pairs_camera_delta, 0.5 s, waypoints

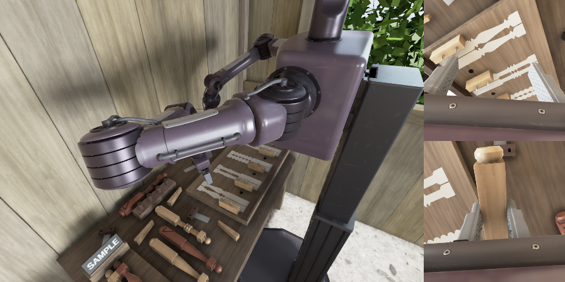R -17 -8 1056, -8 91 41, -61 -37 70, 29. L -29 116 794, 19 66 72, -38 -63 68, 92. Base. Camera 1546, -6 -81 -59

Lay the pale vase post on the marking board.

R: position x=+1 y=+1 z=-68 rotation rx=-19.8 ry=+32.5 rz=+19.0 grip=-29 | L: position x=+7 y=-43 z=+31 rotation rx=-2.5 ry=-24.9 rz=-42.5 grip=-39 | base forward=+0 left=+0 turn_left=+0.0
